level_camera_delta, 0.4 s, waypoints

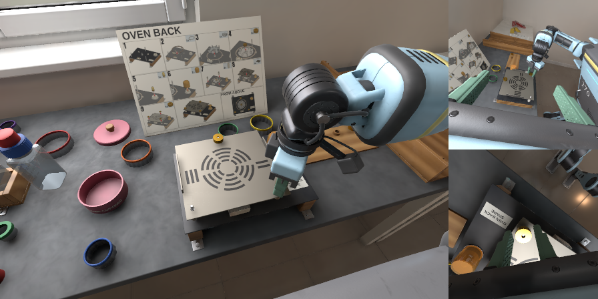R 120 380 242, 0 100 -1, -44 0 -90, 35. L -296 67 235, 92 33 24, 25 0 -97, 110. Base. Head -14 49. Camera 1287, 0 75 66, 100 0 0

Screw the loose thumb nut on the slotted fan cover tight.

R501499499499479500500 L500500500500501500500 B500500500
